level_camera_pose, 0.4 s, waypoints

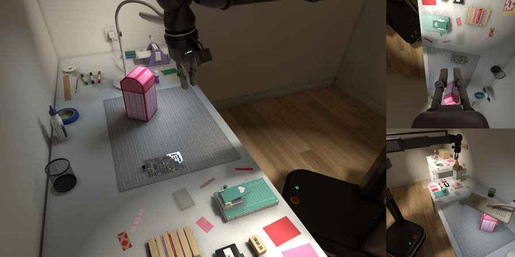R -10 294 532, 12 99 6, -85 14 -51, 11. Camera 777, 0 63 77, 100 0 0
R498574383512599506415514449011

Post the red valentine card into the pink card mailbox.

R488573344516599505408517465011
